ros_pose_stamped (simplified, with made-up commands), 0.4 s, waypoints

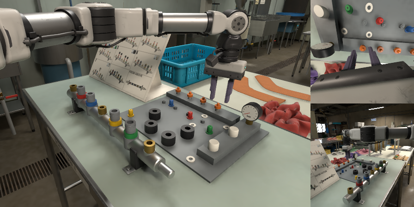R 864 -116 74, -2 0 -100, -13 99 0, 36. Base. Camera 262 -335 351, 70 56 -45, 63 -78 1
pose: {position: {x: 0.8642, y: -0.1160, z: 0.0743}, orientation: {x: 0.063, y: -0.998, z: -0.002, w: 0.008}}
gripper: {position: 0.0357}
base: {forward: 0.0000, left: 0.0000, turn_left: 0.000}

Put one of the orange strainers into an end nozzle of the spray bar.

pose: {position: {x: 0.8658, y: -0.1159, z: 0.0698}, orientation: {x: 0.063, y: -0.998, z: -0.001, w: 0.006}}
base: {forward: -0.0002, left: 0.0002, turn_left: 0.000}
